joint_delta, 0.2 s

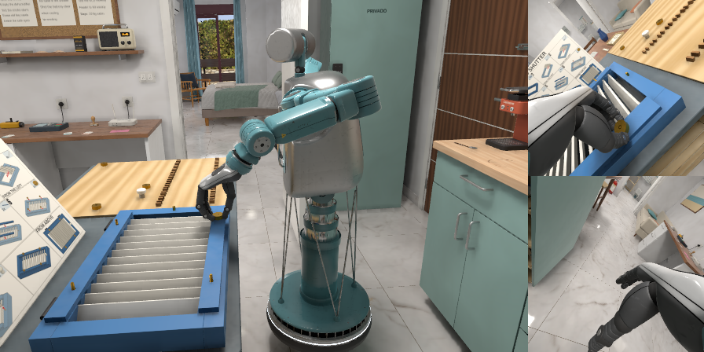R joints 27 111 -79 143 -10 -32 102, 262 -394 795, -8 0 -100, 100 0 -8, 96, tips 15 -12 123, 21 106 124, 4 106 125. L joints 78 131 -85 107 117 -40 -27, 262 624 948, 0 0 -100, -99 -12 0, 17, tips 15 -30 124, 22 -64 126, 4 -60 124. Torso joints 248. Base. Camera 20 1445 1340, 14 -93 -33, -99 -14 -2

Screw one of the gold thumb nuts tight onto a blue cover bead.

R500500499500499500500500 L607438478381596306197485t502485496i499516495m501503499 B500500500
